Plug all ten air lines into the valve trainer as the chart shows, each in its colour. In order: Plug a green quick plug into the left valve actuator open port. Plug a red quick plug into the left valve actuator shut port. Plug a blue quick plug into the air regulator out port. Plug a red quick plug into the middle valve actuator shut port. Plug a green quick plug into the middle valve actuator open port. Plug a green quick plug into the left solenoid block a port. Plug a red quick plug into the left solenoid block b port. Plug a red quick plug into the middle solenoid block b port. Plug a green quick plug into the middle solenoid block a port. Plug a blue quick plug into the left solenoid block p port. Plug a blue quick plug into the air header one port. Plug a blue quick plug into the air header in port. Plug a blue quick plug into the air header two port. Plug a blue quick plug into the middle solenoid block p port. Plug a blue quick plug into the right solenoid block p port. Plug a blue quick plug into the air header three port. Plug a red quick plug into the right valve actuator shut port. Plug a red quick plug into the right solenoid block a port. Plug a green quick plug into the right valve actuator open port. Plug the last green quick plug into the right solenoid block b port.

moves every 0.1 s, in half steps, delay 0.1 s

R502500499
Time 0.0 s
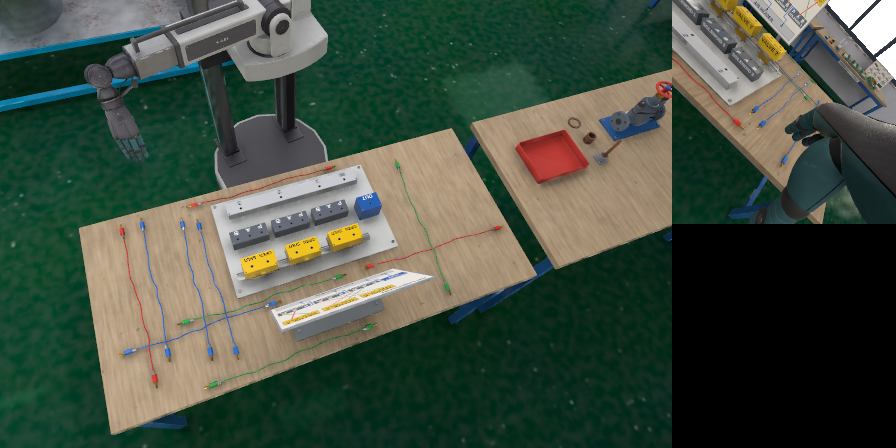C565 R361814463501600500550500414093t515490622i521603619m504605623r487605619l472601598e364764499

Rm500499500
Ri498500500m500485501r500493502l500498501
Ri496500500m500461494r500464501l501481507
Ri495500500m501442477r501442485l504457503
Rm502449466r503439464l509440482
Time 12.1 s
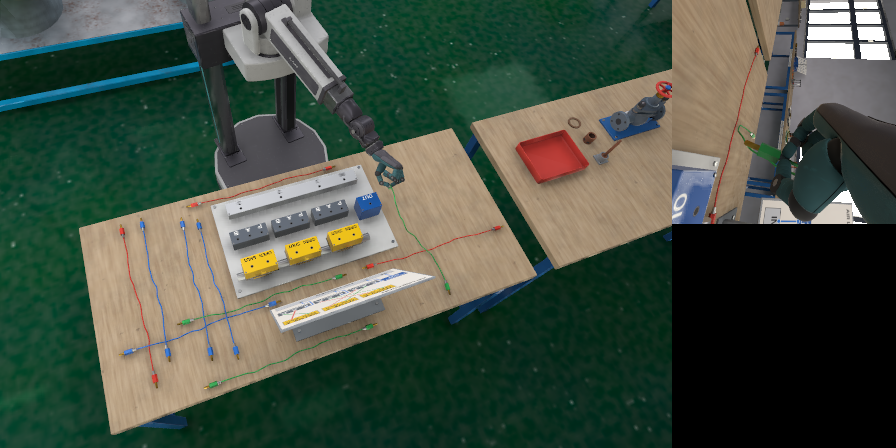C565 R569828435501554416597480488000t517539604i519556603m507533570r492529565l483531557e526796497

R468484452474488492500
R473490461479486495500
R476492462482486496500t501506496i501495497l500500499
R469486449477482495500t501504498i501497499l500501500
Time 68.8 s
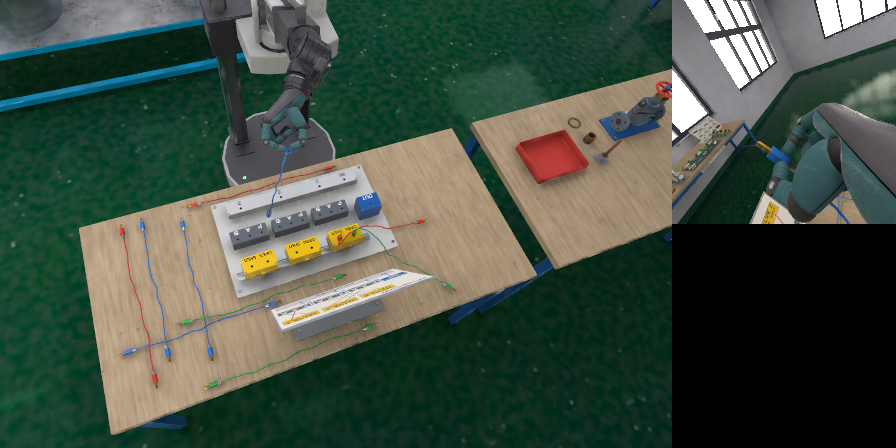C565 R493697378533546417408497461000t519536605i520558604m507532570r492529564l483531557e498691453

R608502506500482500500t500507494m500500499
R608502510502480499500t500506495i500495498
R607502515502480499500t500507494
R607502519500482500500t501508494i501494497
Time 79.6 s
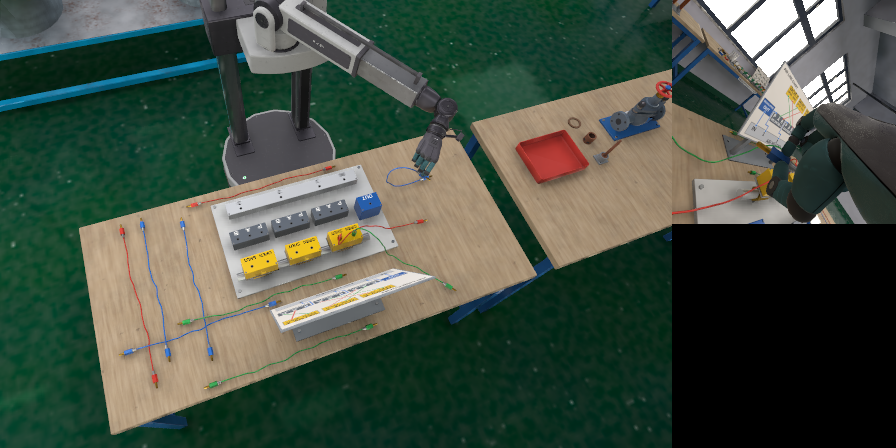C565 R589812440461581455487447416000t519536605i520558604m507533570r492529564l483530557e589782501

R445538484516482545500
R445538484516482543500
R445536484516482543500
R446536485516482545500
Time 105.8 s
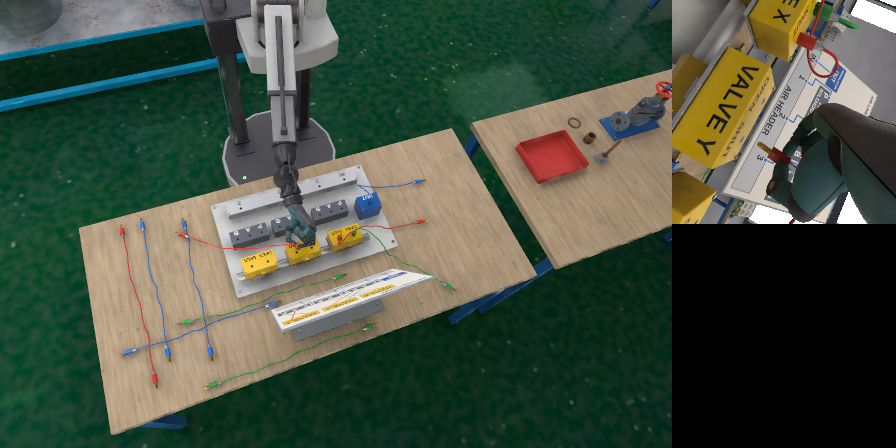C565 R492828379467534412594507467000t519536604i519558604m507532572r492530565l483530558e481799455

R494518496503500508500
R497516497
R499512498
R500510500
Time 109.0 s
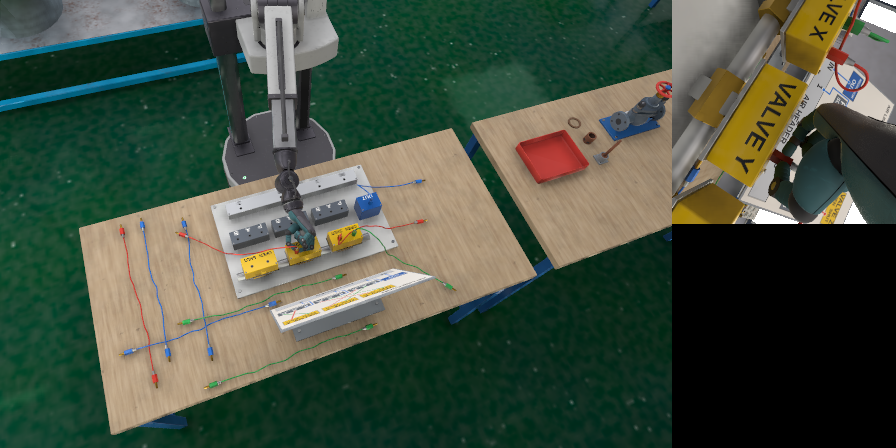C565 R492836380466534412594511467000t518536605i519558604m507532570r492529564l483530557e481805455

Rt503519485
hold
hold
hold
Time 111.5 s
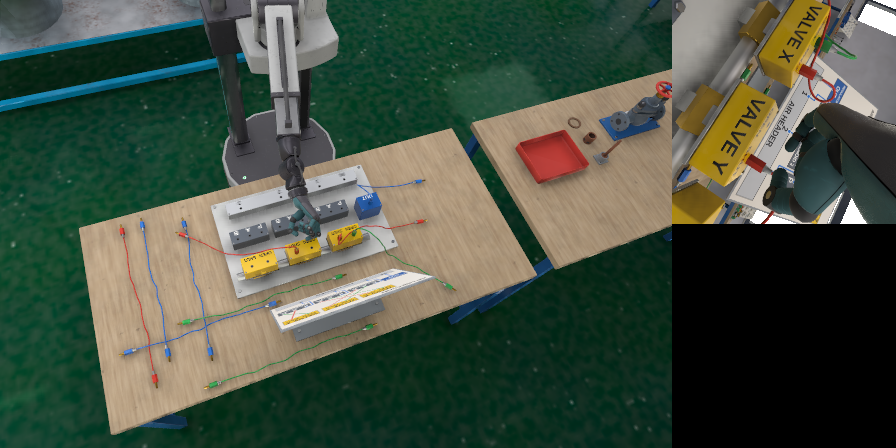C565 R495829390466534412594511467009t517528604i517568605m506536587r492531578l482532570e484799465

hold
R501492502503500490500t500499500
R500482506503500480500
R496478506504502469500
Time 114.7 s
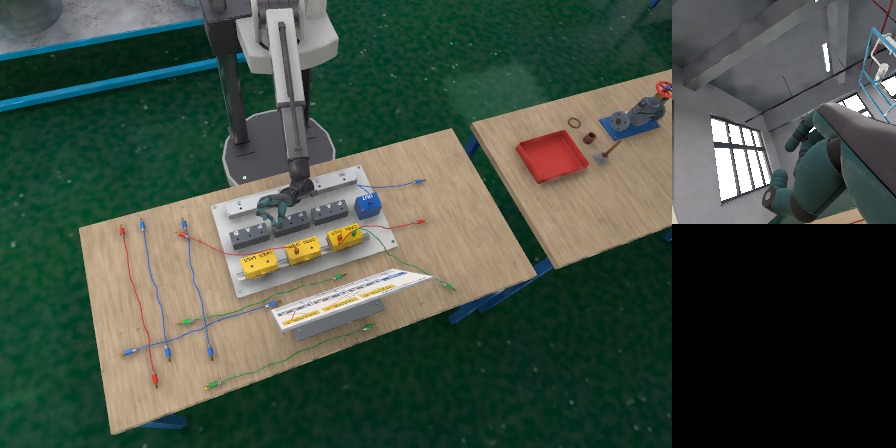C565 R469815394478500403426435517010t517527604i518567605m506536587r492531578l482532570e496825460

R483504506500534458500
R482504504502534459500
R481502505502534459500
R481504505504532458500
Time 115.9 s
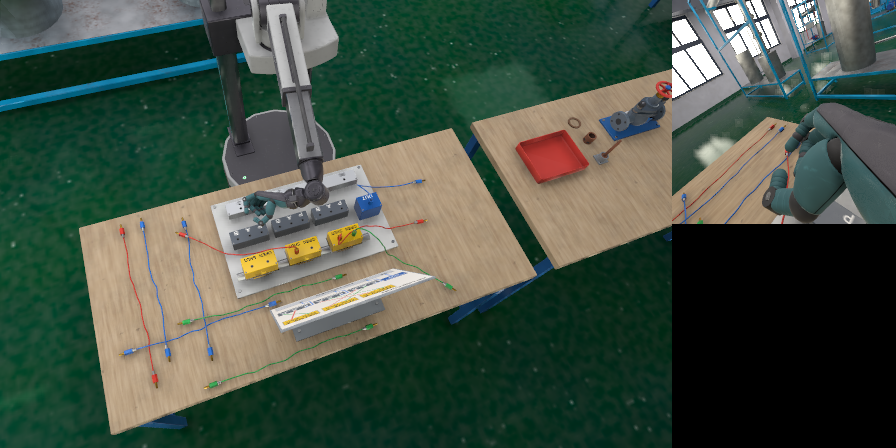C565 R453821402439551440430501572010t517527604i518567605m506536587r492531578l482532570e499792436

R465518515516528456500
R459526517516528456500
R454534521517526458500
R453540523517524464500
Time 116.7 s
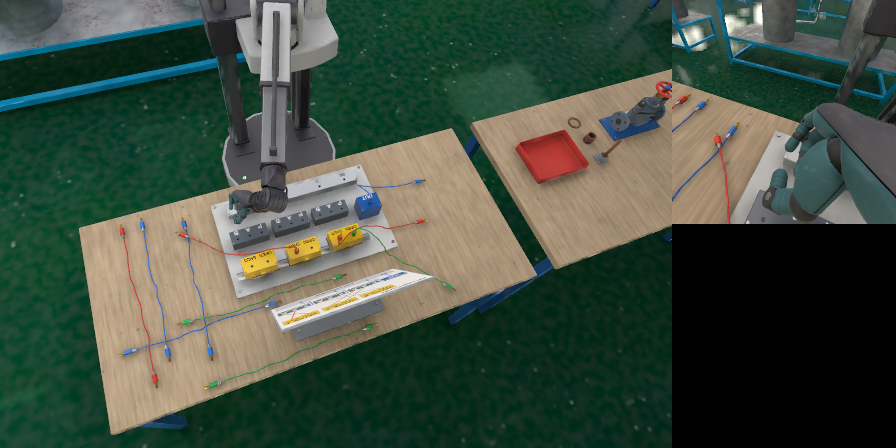C565 R439834411458586471462513591010t517527604i518567605m506536587r492531578l482532570e474786426

hold
hold
B504497500
B513492500
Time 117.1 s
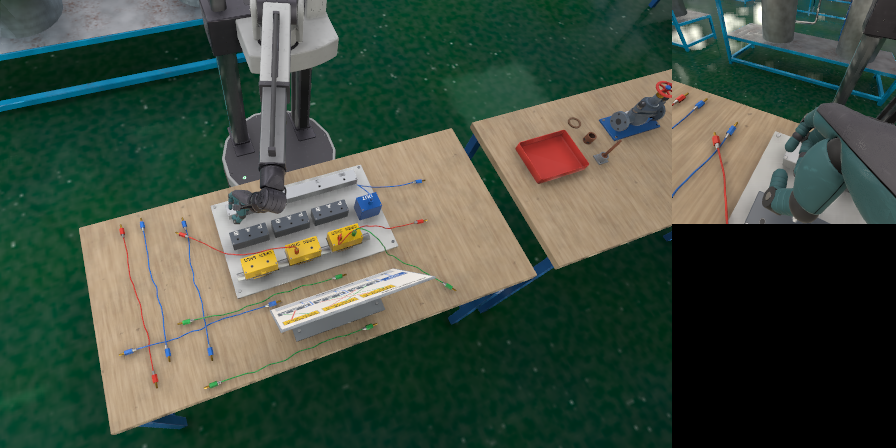C565 R438834411458586471462512591010t517527604i518567605m506536587r492531578l482532570e474786425

B523487500
B532481500
B540476500
B547472500
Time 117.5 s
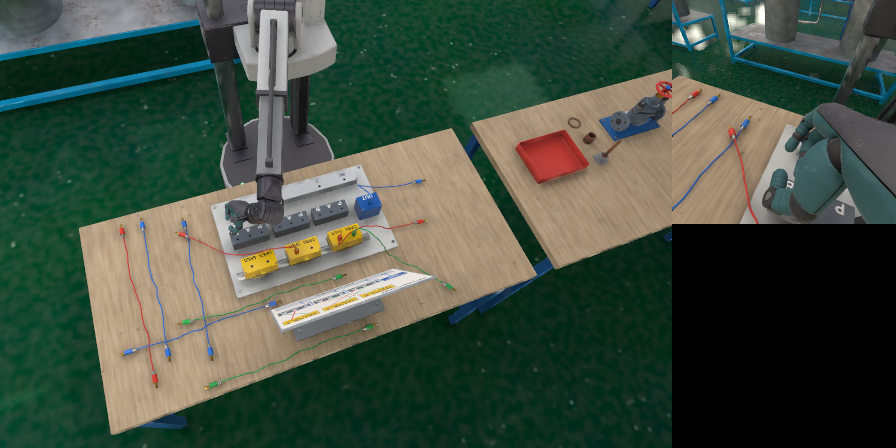C565 R436834396458586471461512591010t517527604i518567605m506536587r492531578l482532570e471786410

B552469501
B556467501
B559465500
B560465500
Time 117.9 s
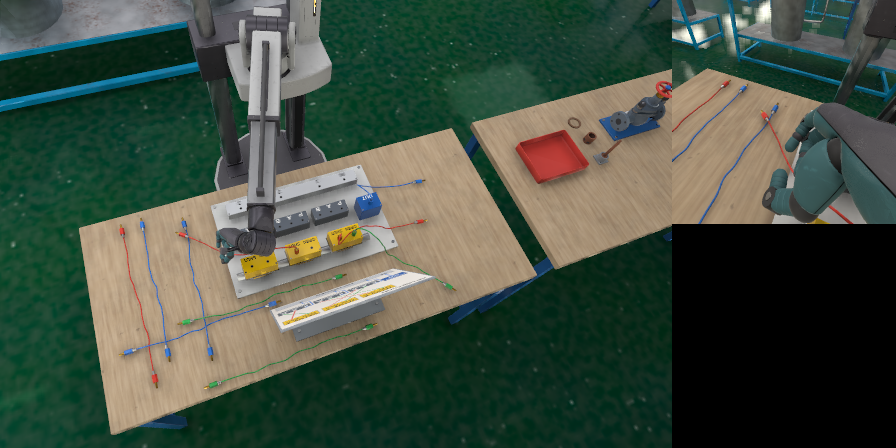C565 R431834369458586471461512591010t517527604i518567605m506536587r492531578l482532570e467786384

B560465500
B557467500
B552469500
B547472500
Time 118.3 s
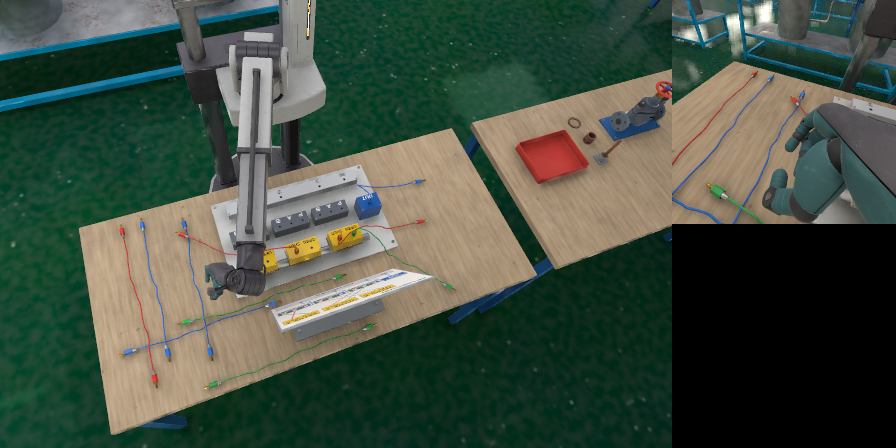C565 R426834342458586471461512591010t517527604i518567605m506536587r492531578l482532570e462786357

B540476500
B532481500
B522487501
B513493501
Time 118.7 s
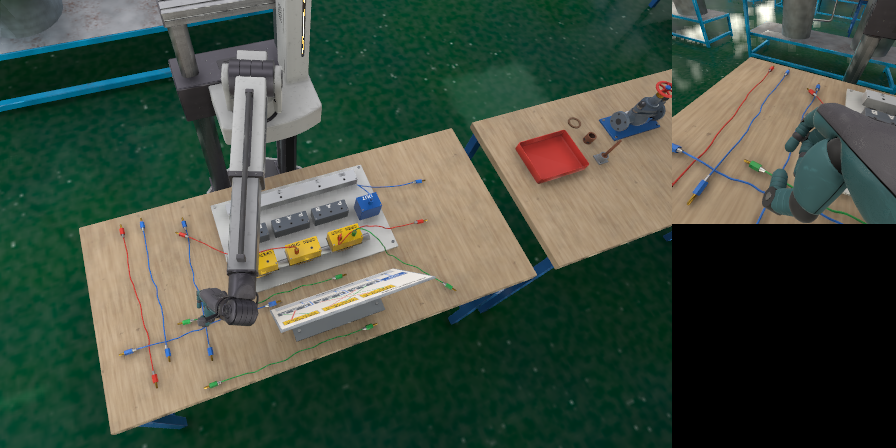C565 R424835326458586471461512591010t517527604i518567605m506536587r492531578l482532570e459786341

hold
hold
hold
hold
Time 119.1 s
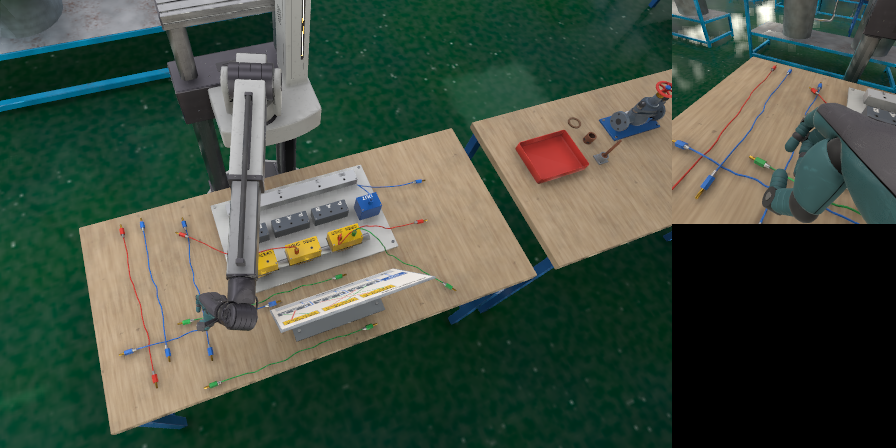C565 R424834325458586471461512591010t517527604i518567605m506536587r492531578l482532570e459786340

hold
R484528510504504499500
R468556522510506498500
R457584528515508499500
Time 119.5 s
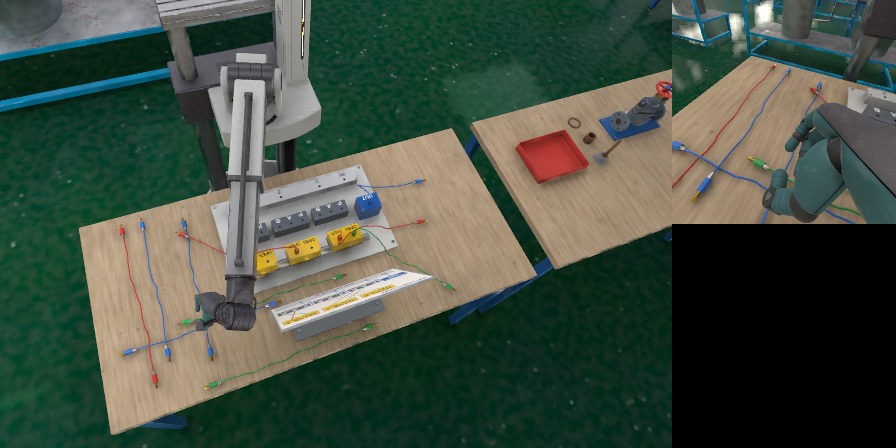C565 R420840327458587474463510593010t517527604i518567605m506536587r492531578l482532570e456791340

R461596527516508498500
R471592519515506499500
R483578511513502500500
R491562505511502500500
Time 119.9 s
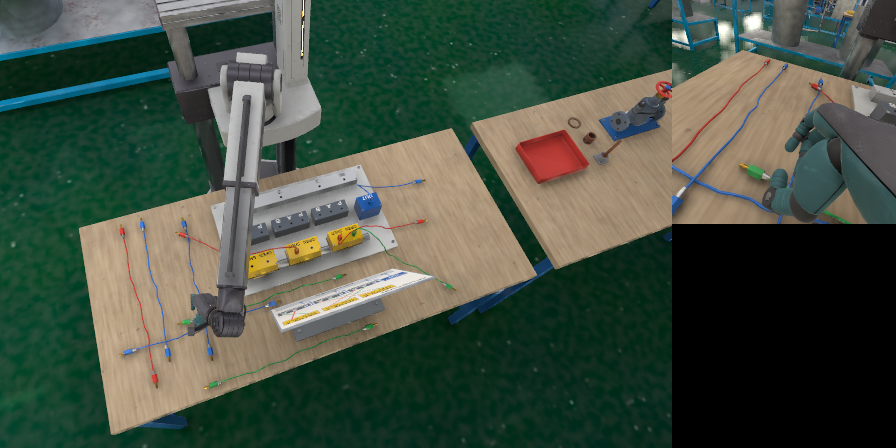C565 R414859332457589485467500594010t517527604i518567605m506536587r492531578l482532570e450809338

R496546501508502499500
R500524500
R500508500
hold
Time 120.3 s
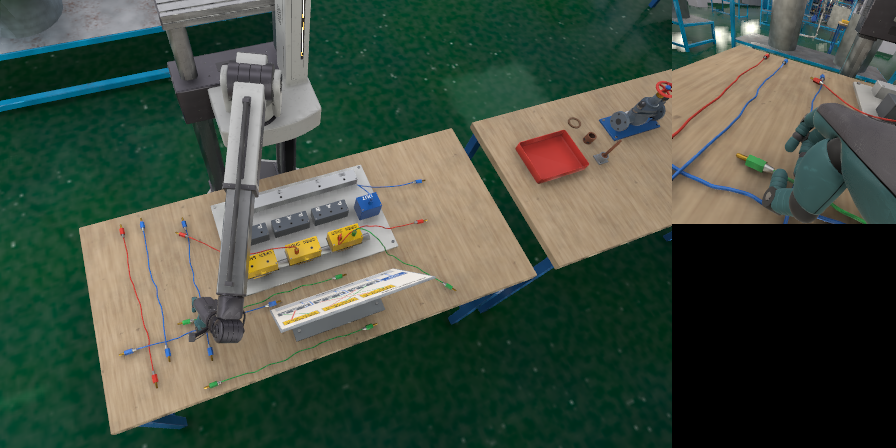C565 R414865333457590489468497595010t517527604i518567605m506536587r492531578l482532570e449815337

hold
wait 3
R501498497
hold
R502500499
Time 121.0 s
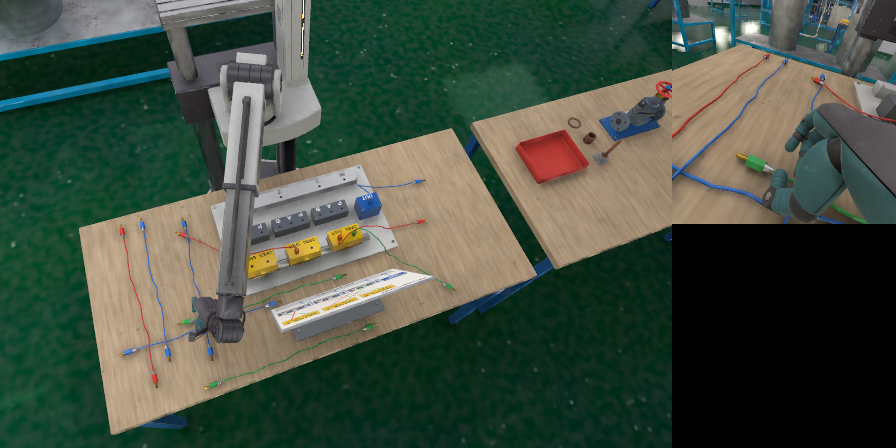C565 R414865333458590489468497595010t517527604i518567605m506536587r492531578l482532570e449814337

hold
hold
R485506493500504500500
R470514487500508500500
R467520486500508500500
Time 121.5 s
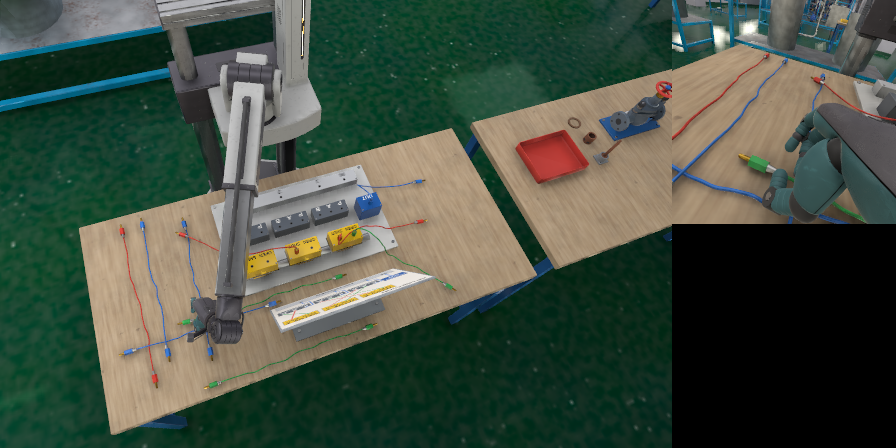C565 R411866332457590490471497596010t517527604i518567605m506536587r492531578l482532570e446816335

R480522490500506500500
R490522495
R495520498
R497516499
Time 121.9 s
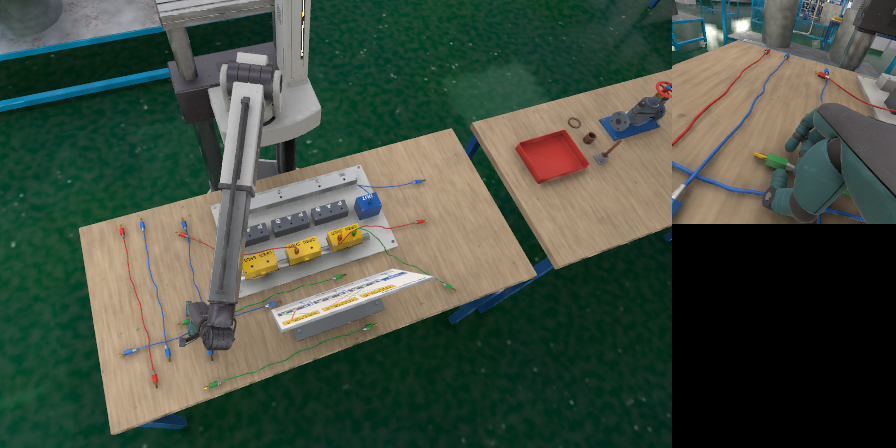C565 R408871330457590491473497596010t517527604i518567605m506536587r492531578l482532570e443820332

R497514499
hold
hold
hold
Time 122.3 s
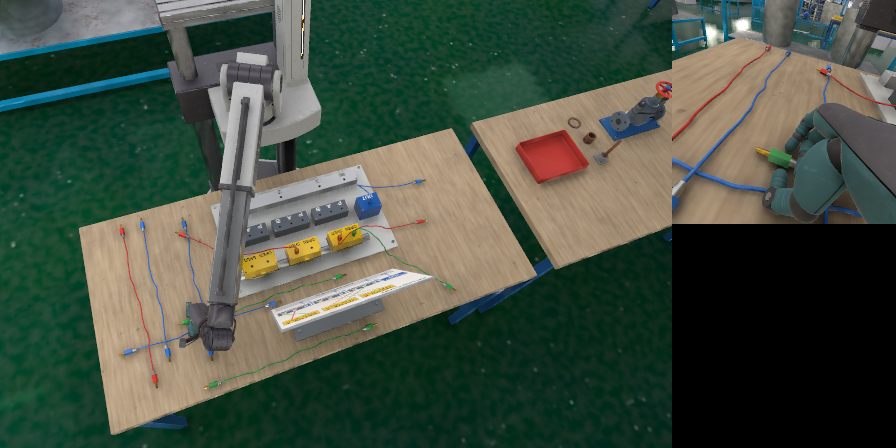C565 R407872330457590491473497596010t518527604i518567605m506536587r492531578l482532570e442821332

hold
Rt500502500i500498500
Rt500505500i501495499
Ri501495499
Ri501495499
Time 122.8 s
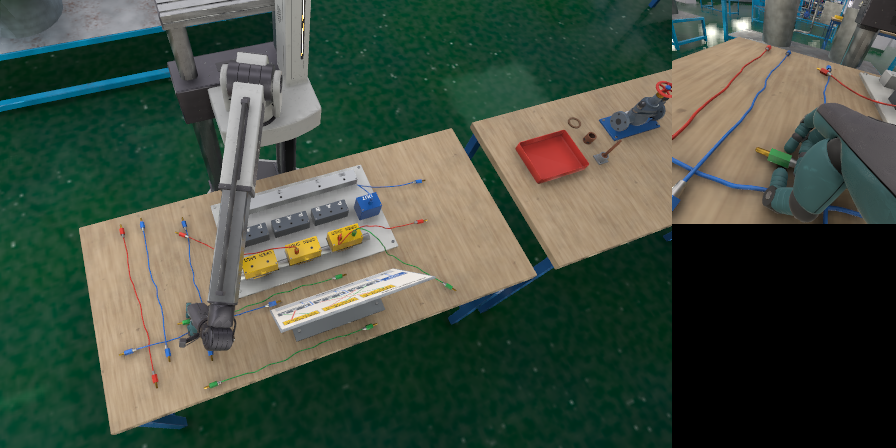C565 R407872330457590491473497596005t518530604i518564605m506536587r492531578l482532570e442821332

Rt500503500i501495499
Ri501495499
Rt499503500i500495499
Rt500502499i500498499
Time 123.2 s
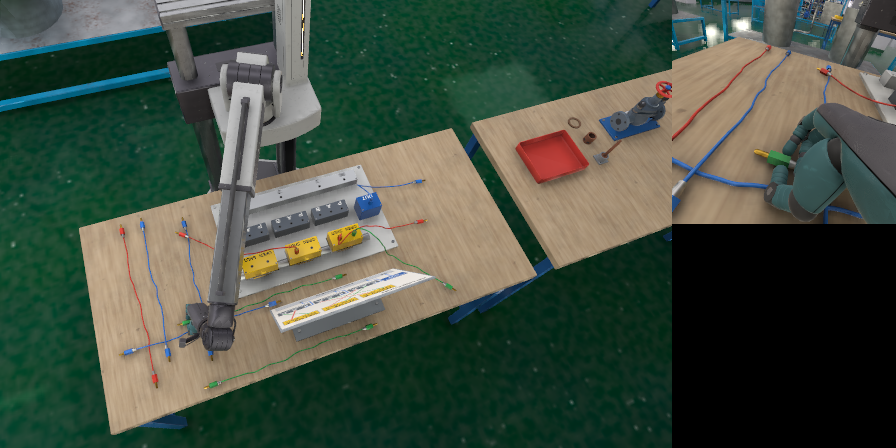C565 R407872330457590491473497596001t518531605i519559604m506536587r492531578l482532570e442821332

Rt500506497i501494497m500499497r500499497l501500498
Rt500510495i502491495m500498496r500499496l501499496
Rt500510495i502490494m500498496r500499496l502499496
R500494500m500498496r500499496l502499496
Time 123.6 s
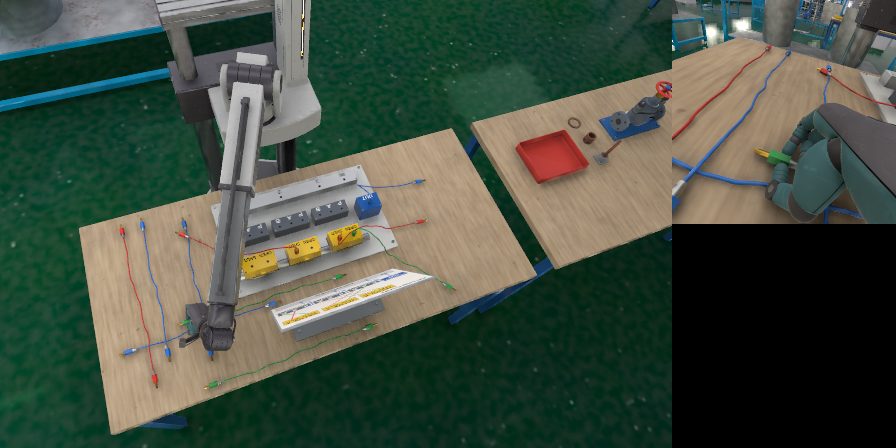C565 R407872330457590491473497596000t518534604i519558604m506534583r492531575l483531567e442821332

R500486500t500510495m500498496r500499496l501500496
R502480499m500499496r500499496l501499496
R504474499m500499496r500499496l501499496
R504466501m500499496r500499496l501500496
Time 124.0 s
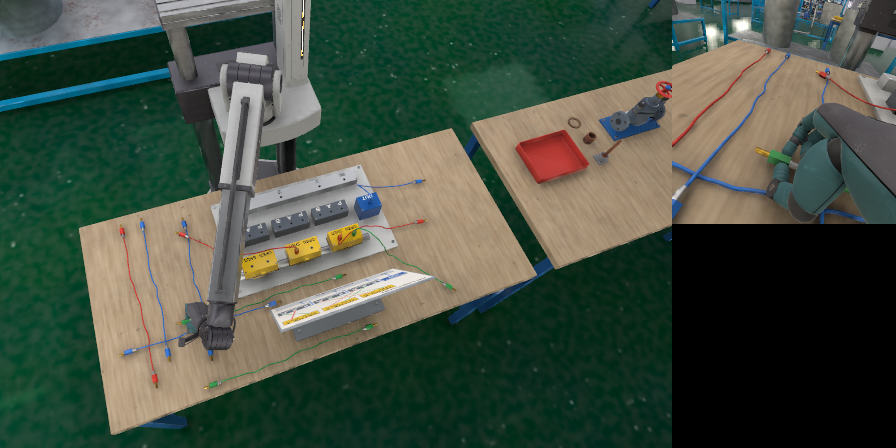C565 R408869330457590491473497596000t518535605i519558603m507533578r492529571l484530561e443818333

R505464502m500499496r500499496
R504478501m500499496r500499496
R502492499m500500496r500500496l500500498
hold
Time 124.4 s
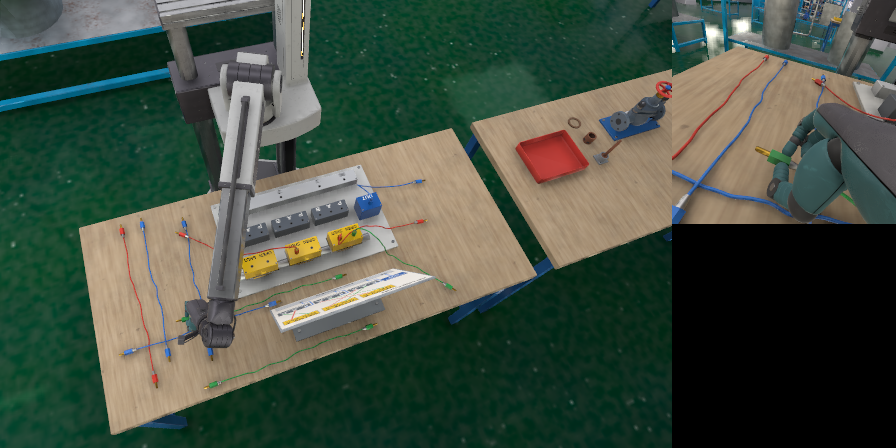C565 R408864331457590491473497596000t518535605i519557603m507532573r492528567l484530558e443814333

hold
R498482494498500501500t501511493i502489494m500501498r499500497
R496464489494498502500t502517488i503484489r499501498l500501501
R494446483492496503500t502519486i504483488
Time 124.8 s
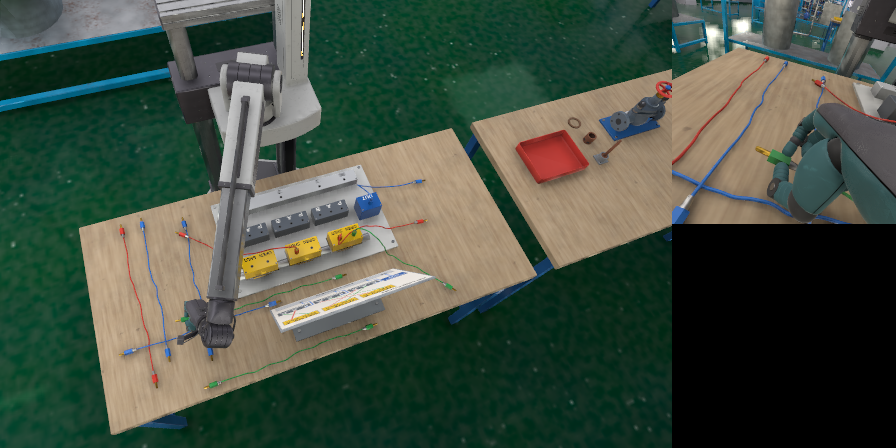C565 R408860330457589489473499596000t518535605i519557603m507533571r492529565l483531556e443810333

R490434478489496504500t502520485i504483487
R486420473487494505500t502518487i504484489r500500498l501500500
R484414472486492507500t501516489i503486491m500500499
R484412472486490507500t501515490i503487492
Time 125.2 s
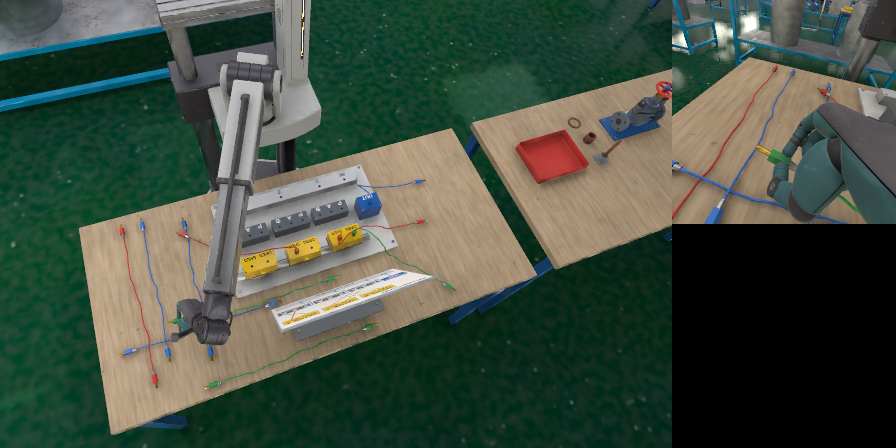C565 R405844324454587479468506595000t518535605i519557603m507533570r492529564l483531556e443796333

R481412471486490507500t501515489i503486491
R481412471486490509500t501517487i503485489
R480412473487490511500t502518487i504484489
R480412475487490511500t502520485i504482487
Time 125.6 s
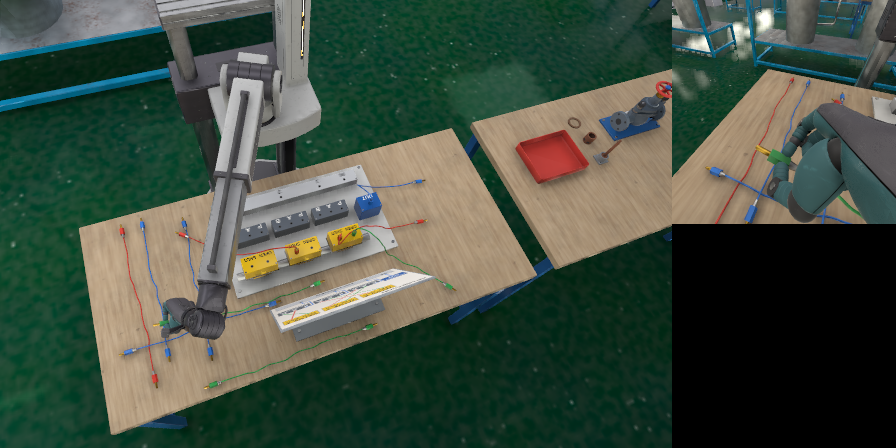C565 R401825318451581468461513591000t518535606i519557603m507533570r492529564l483531556e442780334

R480410475489490510500
R479410478489490510500
R480412480488490513500
R479412482488488513500
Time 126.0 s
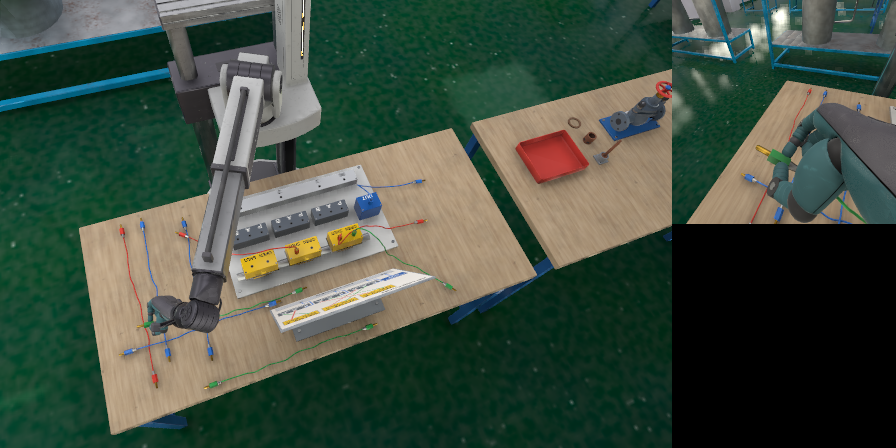C565 R396806313448574458454517587000t518535606i519556603m507533570r492529564l483531556e441766335

R479410482490488514500
R476410485491488516500
R476410487492488518500
R476410494492488518500
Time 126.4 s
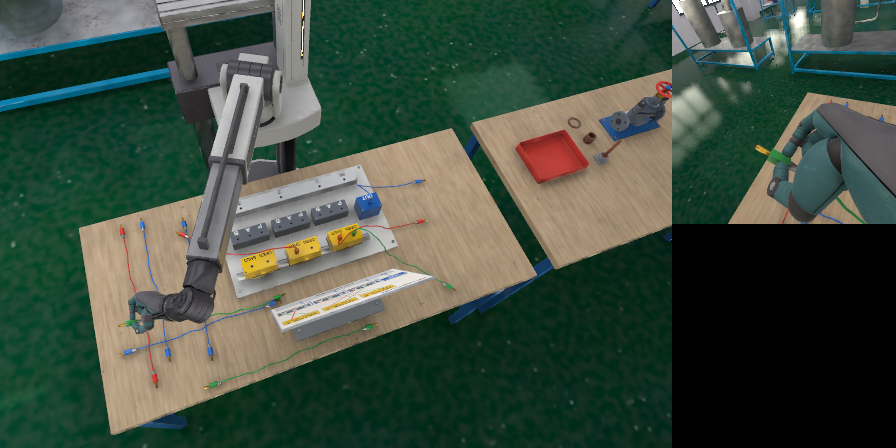C565 R391787309445566448444517581000t518535606i519556603m507533570r492529564l483531556e440753338

R475410496494486519500
R473410501495486523500
R470414506496486525500
R467416516499486528500
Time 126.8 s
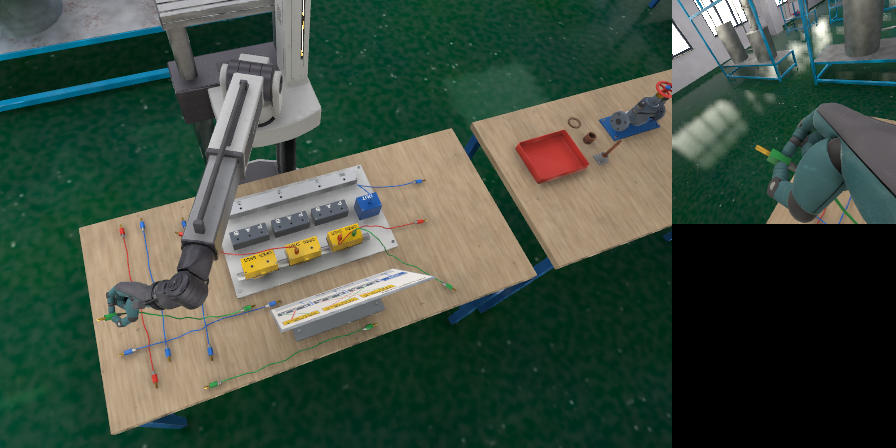C565 R385767309442556441434511575000t518535606i519556603m507533570r492529564l483531556e438743344

R465420521502486529500
R466430517502490525500
R471446508500494517500
R484468502499498509500
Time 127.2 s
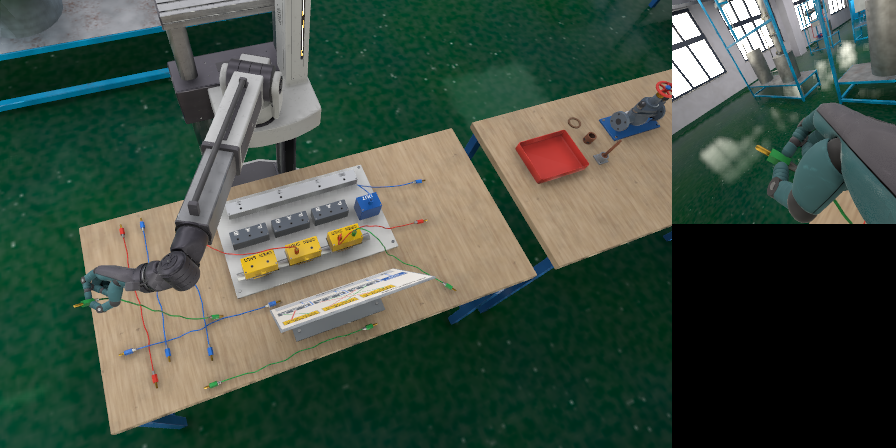C565 R378752313438547437428498569000t518535606i519556603m507533570r492529564l483531556e435737350

R496488499499500504500t501518486i503484489
Rt501514489i503488492m500500499r500500498
R502502499t500510492i502491495
hold
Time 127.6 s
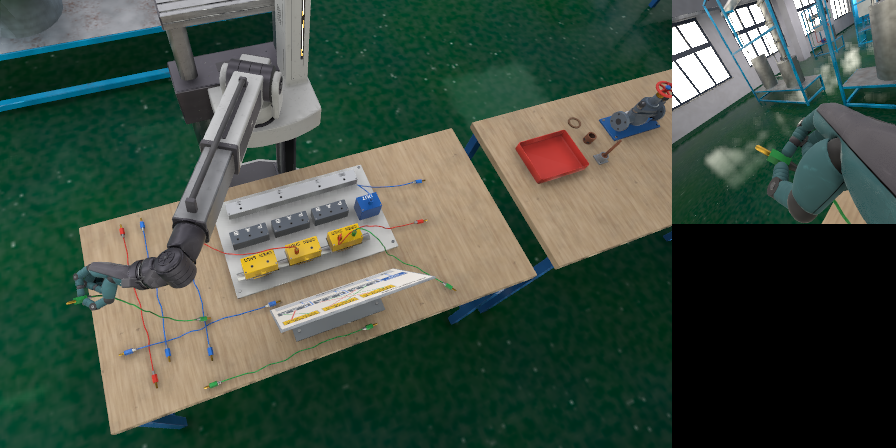C565 R377751313438546437428497569000t518535606i520557604m507532569r492529564l483531556e434737351

hold
hold
hold
hold
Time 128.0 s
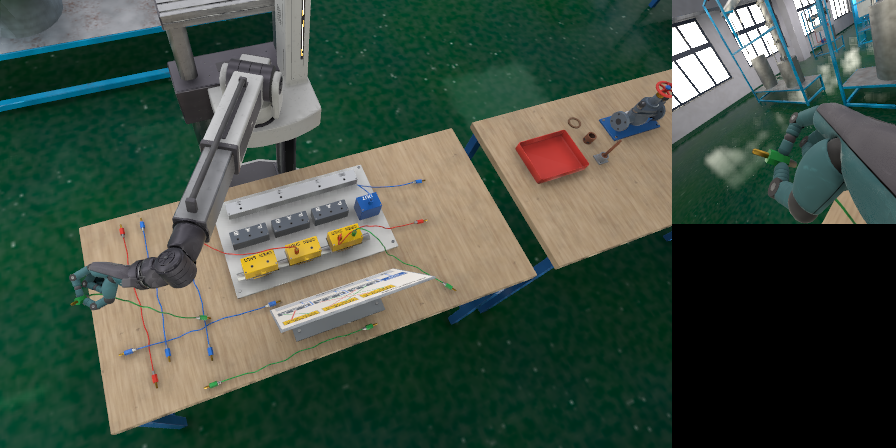C565 R377751313437545437428497569000t517535606i524556604m507532569r492529564l483531556e434737351

hold
hold
hold
Rt502510492m500500501
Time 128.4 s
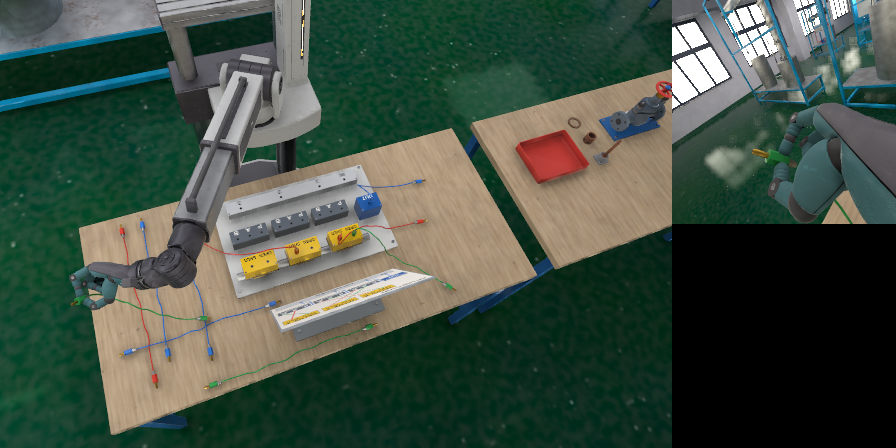C565 R377751313437545437428497569000t517536606i524556604m507532569r492529564l483531556e434737351

hold
hold
hold
hold
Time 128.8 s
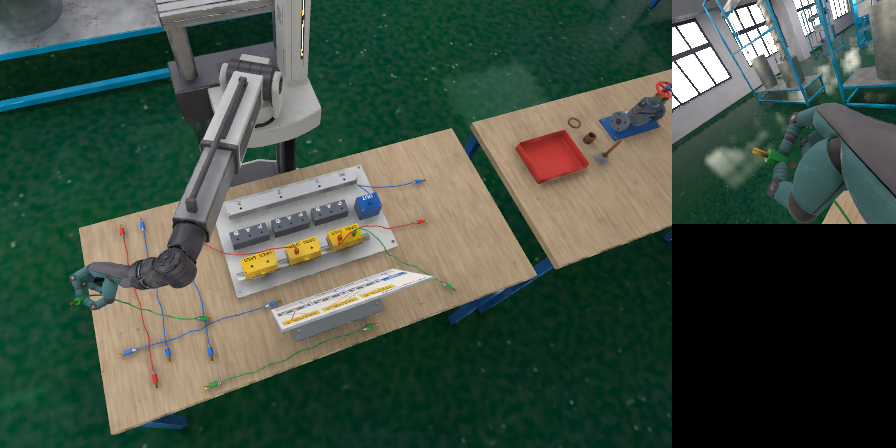C565 R377751313437545437428497569000t518535606i524556604m507532570r492529564l483531556e434737351

Rt502511492
R509498501
R525494504500496500500
R546494505503490501500
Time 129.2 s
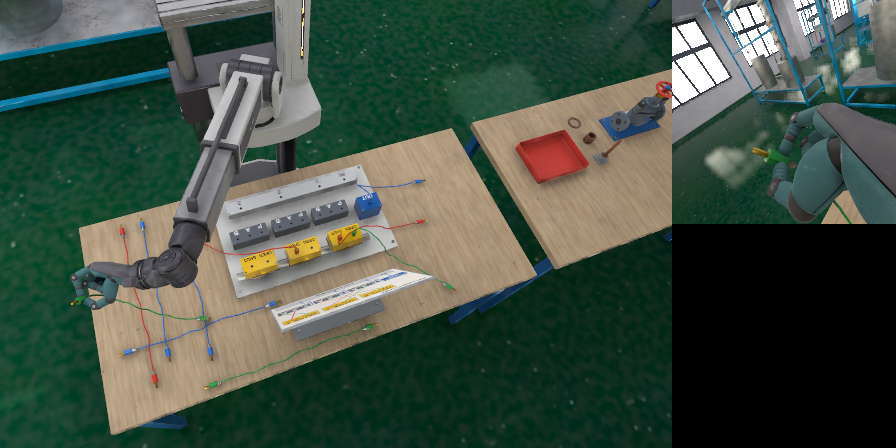C565 R379750313438545436427497568000t518535606i524556604m507532570r492529564l483531556e436736352

R568504501508484504500t503511491
R585514493513480506500
R591520488515476507500
R593524488520474508500
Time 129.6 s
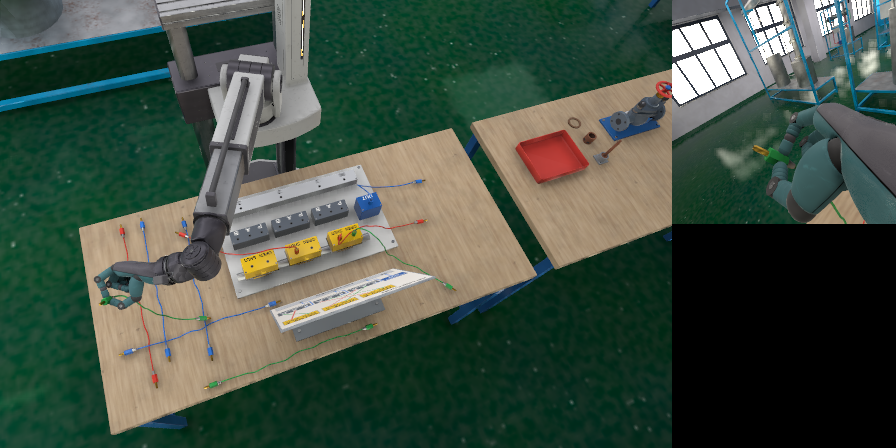C565 R396753312445549432419489557000t519535606i524556604m507532570r492529564l483531556e449739357

R595526487522472509500
R595526487521472512500t502513490i498489493
R594528490521472512500t502512491m500500499
R590528491521474512500i499490494
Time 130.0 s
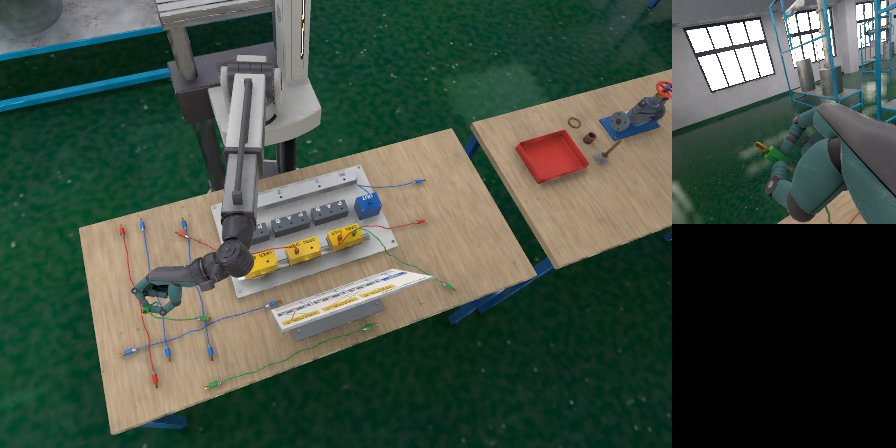C565 R416758310455556430411475537000t521536605i519557604m507532570r492529564l483531556e463744361

R580524492519476510500i502492496
R559518494513482508500t500510492i501493496
R528508496i501492496
hold
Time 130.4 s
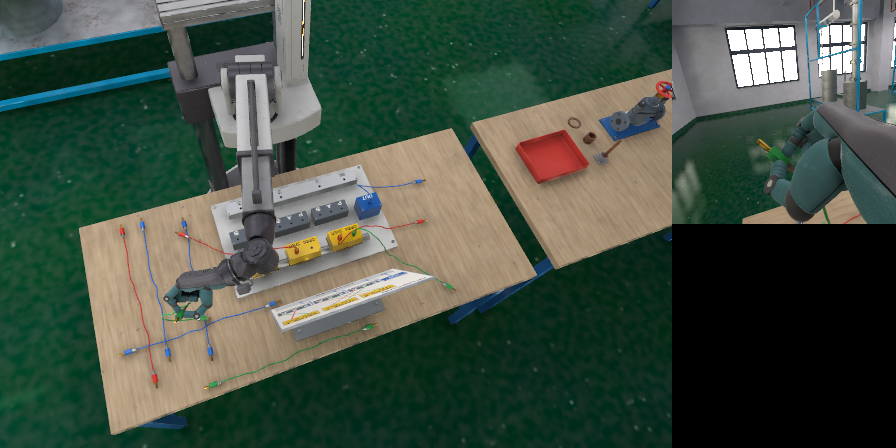C565 R429762309460560431409466523000t521536605i519557604m507532569r492529564l483531556e472748364

hold
Rt499510493
hold
B499497500
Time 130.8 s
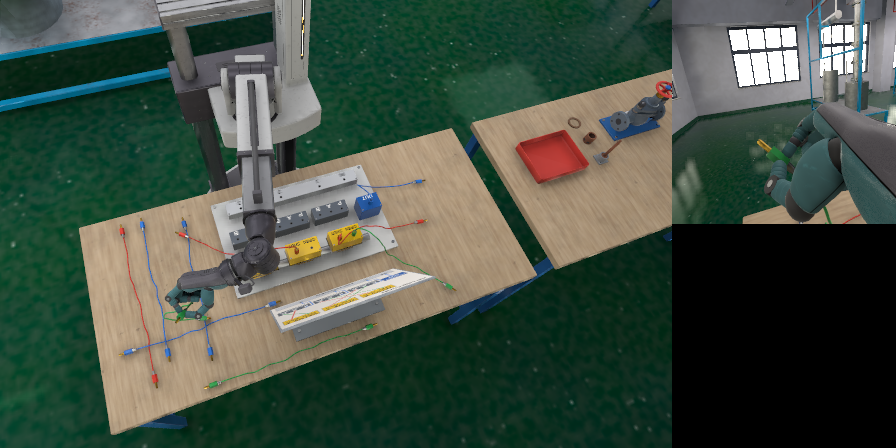C565 R429762309460560431409467523000t521536605i519557604m507532569r492529564l483531556e471747364

B497490500
R497502499 B494481500
B490471500
B487463500
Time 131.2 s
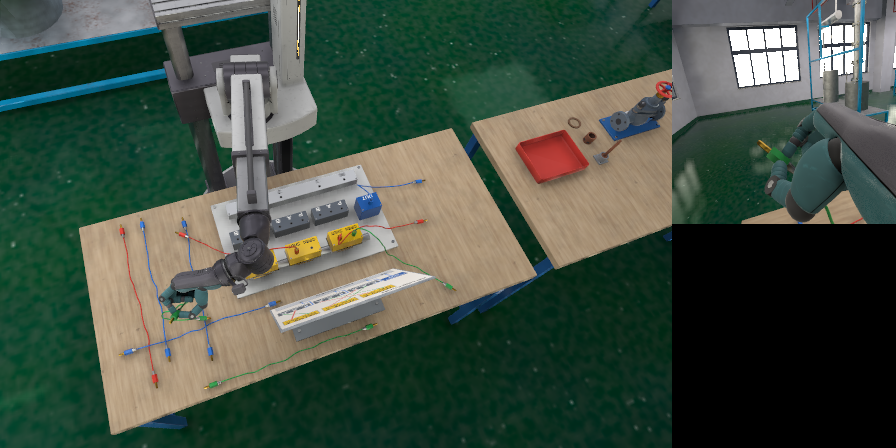C565 R422762308460560431409467523000t520536605i519557604m507532569r492529564l483531556e463748364

B485456500
B483450500
B481445500
B481443500
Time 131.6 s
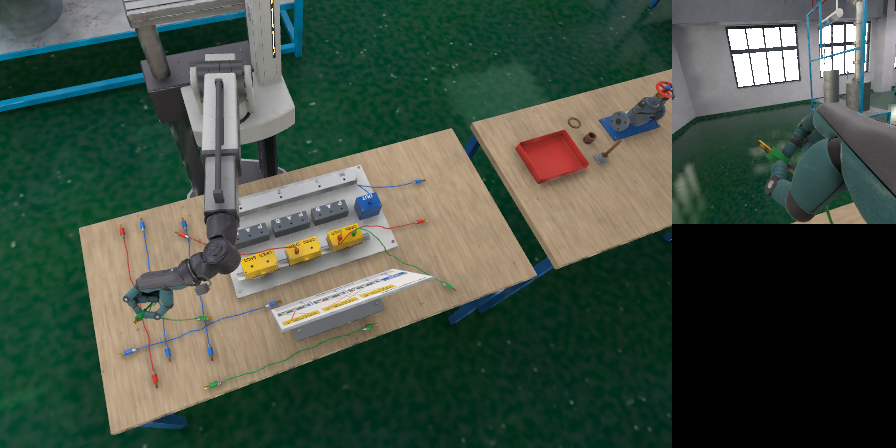C565 R400762308460560431409467523000t520536605i519557604m507532569r492529564l483531556e442747363

B481442501
B481444501
B481447500
B483452500
